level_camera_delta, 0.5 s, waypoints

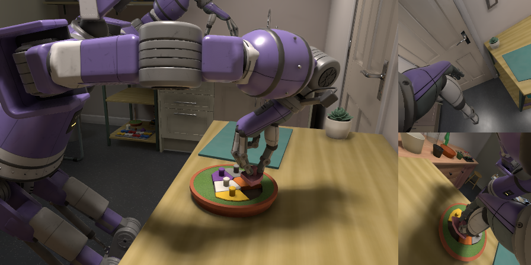R 115 296 595, 0 100 0, -100 0 -6, 7, tips 15 35 124, 24 58 125, 7 57 125, -10 41 62. L 81 103 1320, 0 100 0, -100 0 7, 96, tips 15 12 123, 21 -106 124, 4 -106 125, -13 -107 122. Base. Camera 381, 0 35 94, 100 -1 0

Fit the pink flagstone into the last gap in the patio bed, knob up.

R500522500503503499493t500503499i500498499m500499500r500500500 L500500501 B500500500
